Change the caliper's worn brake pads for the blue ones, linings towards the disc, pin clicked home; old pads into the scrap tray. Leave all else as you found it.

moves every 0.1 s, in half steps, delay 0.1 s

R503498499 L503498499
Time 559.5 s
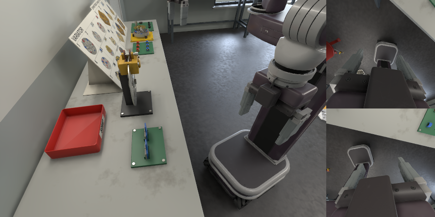C543 R514568465500600500454500589094e561461452 L553585316499600500453500588094e594475335

L503486499
L502466501
L502442501
L503422499
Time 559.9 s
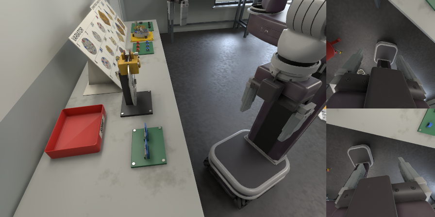C543 R514568465500600500454500589094e561461452 L553579317499600499453500588094e597471336

L503416499
L503416499
L503430499
L503450499
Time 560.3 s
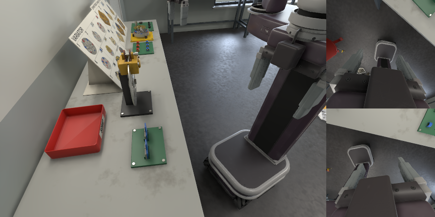C543 R514568465500600500454500589094e561461452 L553563316499600499453500588094e603464339

L502470501
hold
hold
hold
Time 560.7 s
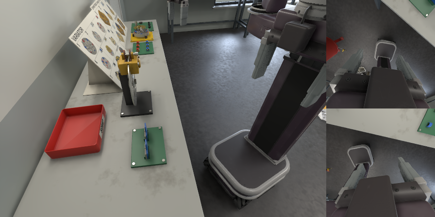C543 R514568465500600500454500589094e561461452 L553558317499600500453500588094e606462340

L503498499
hold
L505496498
hold
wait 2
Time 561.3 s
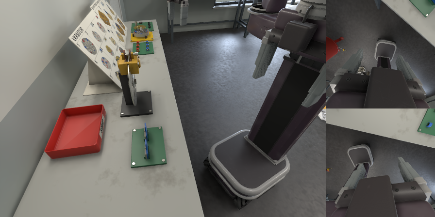C543 R514568465500600500454500589094e561461452 L553558316500600500453500588094e606462340

B503499497
B511495491
B522490482
B532485474
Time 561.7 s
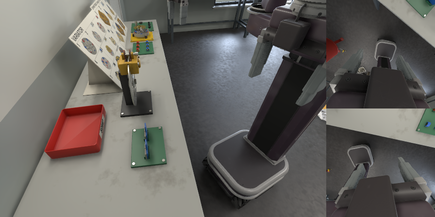C543 R512567468500600500457500590094e557461454 L547557318499600500456500590094e599462341

B542480466
B549476460
B554473455
B557471452
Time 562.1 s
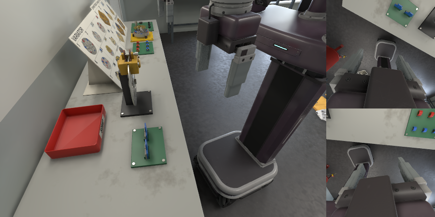C543 R496568482500600500467500595094e540461463 L513558329499600500467500594094e569462345

B559471451
B557472452
B554473455
B549476460
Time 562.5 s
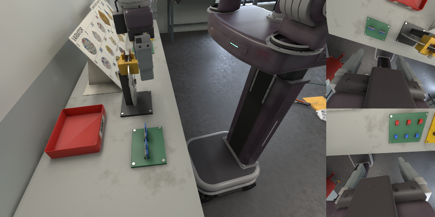C543 R480568501500600500481500598094e522461476 L475558348500600500480500598094e533462356

B542480465
B533485472
B523490481
B512495491
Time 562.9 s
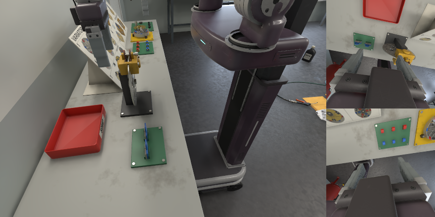C543 R472569514500600499490501599094e512461485 L454558362500600500489500599094e513461364

hold
hold
hold
hold
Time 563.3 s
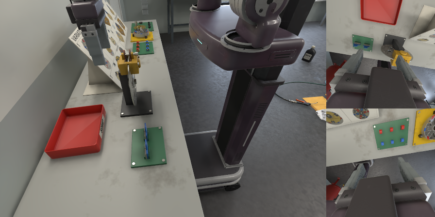C543 R473568514500600500490500600094e511461485 L455557362499600500489500599094e512462365

hold
hold
hold
hold
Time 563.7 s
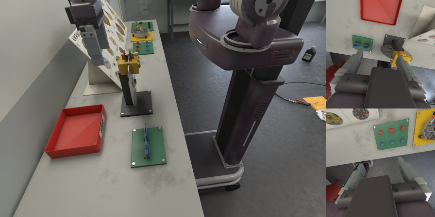C543 R472568514500600500490500600094e511461485 L454558362500600500489500599094e512462365

hold
R502498496500500500466 L504498496500500500462
R501498478 L515498487
R501498454 L531498476
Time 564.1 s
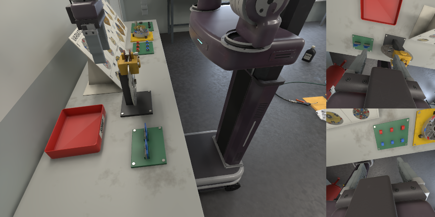C543 R472568513500600500490501600060e511461484 L455558361500600500489500599056e513461364

R500496430 L550498461
R501496412 L565496448
R502496402 L571496442
R502496398 L573496442
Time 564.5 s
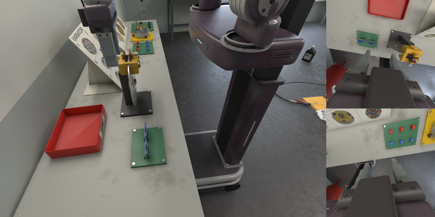C543 R472568495500600500490500600060e513458475 L468557351499600500489500599056e522457361

R500496396 L569496446500500498500
R500496396 L561496453
R500498396 L548498465
R500498396 L533498476
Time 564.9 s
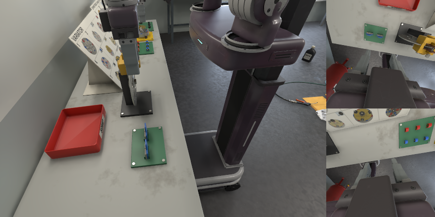C543 R472567473500600501490499600060e514456465 L480557341499600501489499599056e530454358

R500496396 L517498487
R498496396 L506498496
R498498396
R500498396
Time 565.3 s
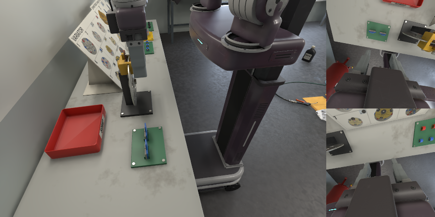C543 R472567451500600501490499600060e515456456 L482557339500600500489500599056e531454358

R500496396496498502500 L502498500
R500496396
R500498394
R500498396
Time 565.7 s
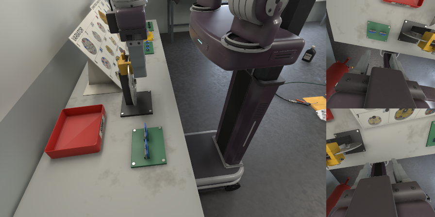C543 R472567428500600501490499599060e514457446 L482557339500600500489500599056e531454358

R500498396
R500496396
R498496396
R500498398
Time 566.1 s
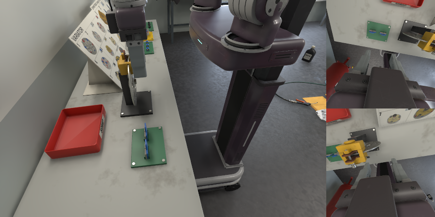C543 R471566406500600501490499599060e511461435 L482557339500600500489500599056e531454358

R501498406
R501498416
R500498436
R499498456
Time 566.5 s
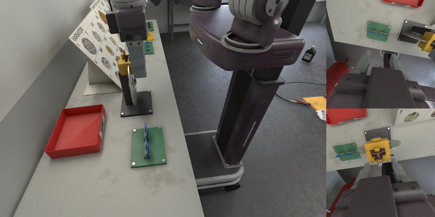C543 R471566388500600501490499599060e510466426 L482557339500600500489500599056e531454358

R501498478
hold
R502498502
hold
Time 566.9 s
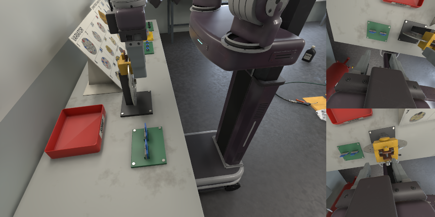C543 R471566385500600500489500599060e510467424 L482557339500600500489500599056e531454358

R500498502500500500500
hold
R502498502 L502498504
L502498506
